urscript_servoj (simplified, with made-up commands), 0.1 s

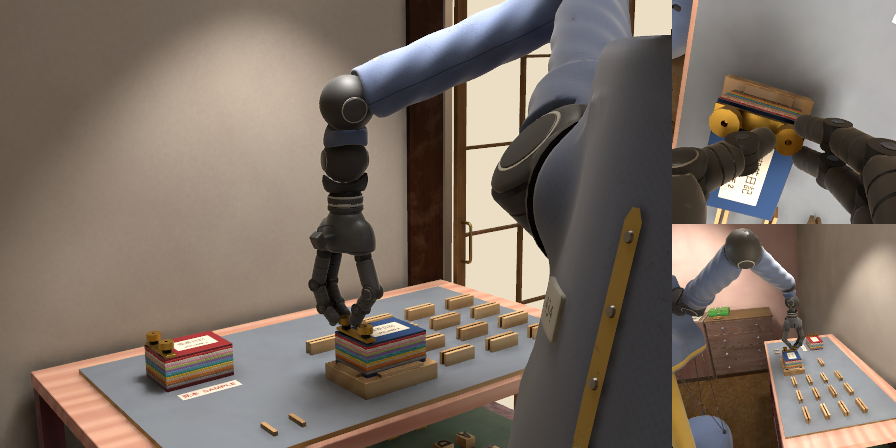R joints 45 126 -62 128 -65 12 147, 268 -734 131, 1 0 -100, 69 -72 0, 14, tips 0 -18 176, 15 18 177, -15 18 177. Torso joints 617. Base. Camera 381 585 552, -7 -98 -20, -100 8 -2
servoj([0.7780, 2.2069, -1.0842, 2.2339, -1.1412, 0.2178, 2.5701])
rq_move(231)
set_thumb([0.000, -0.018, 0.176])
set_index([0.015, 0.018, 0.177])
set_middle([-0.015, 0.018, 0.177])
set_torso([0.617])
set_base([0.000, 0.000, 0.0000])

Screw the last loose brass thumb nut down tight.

servoj([0.7911, 2.2032, -1.0863, 2.2312, -1.1537, 0.2210, 2.8327])
rq_move(225)
set_thumb([0.000, -0.021, 0.176])
set_index([0.015, 0.020, 0.177])
set_middle([-0.015, 0.021, 0.177])
set_base([0.000, 0.000, -0.0002])
